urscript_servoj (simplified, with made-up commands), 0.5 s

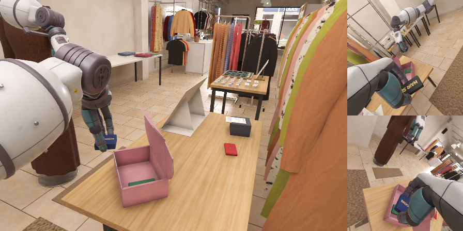R joints 55 50 -44 108 82 -70 -38, 637 -179 275, 14 -1 -99, 22 98 2, 50, tips 22 22 153, 30 94 155, 6 93 154. L joints 120 71 -115 120 107 -44 -31, 558 240 366, 9 0 -100, -34 94 -3, 35, tips 21 -30 153, 30 -85 155, 6 -85 154. Torso joints 553. Base. Camera 585 -757 581, 39 84 -38, 91 -41 4
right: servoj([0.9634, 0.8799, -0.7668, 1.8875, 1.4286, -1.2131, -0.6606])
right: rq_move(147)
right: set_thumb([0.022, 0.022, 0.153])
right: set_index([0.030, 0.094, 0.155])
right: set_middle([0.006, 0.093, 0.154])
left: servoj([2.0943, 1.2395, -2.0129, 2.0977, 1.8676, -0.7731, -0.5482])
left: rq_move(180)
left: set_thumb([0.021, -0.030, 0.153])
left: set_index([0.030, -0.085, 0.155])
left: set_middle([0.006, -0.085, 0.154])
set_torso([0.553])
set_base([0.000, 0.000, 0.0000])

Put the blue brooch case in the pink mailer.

right: servoj([0.9630, 0.6582, -0.8648, 1.5901, 1.3367, -1.1249, -0.9493])
right: rq_move(178)
right: set_thumb([0.023, 0.034, 0.151])
right: set_index([0.030, 0.089, 0.153])
right: set_middle([0.007, 0.086, 0.153])
left: servoj([2.0940, 1.2411, -2.0129, 2.0991, 1.8681, -0.7722, -0.5487])
left: rq_move(211)
left: set_thumb([0.023, -0.042, 0.151])
left: set_index([0.029, -0.076, 0.153])
left: set_middle([0.006, -0.081, 0.153])
set_base([0.000, 0.000, 0.0004])
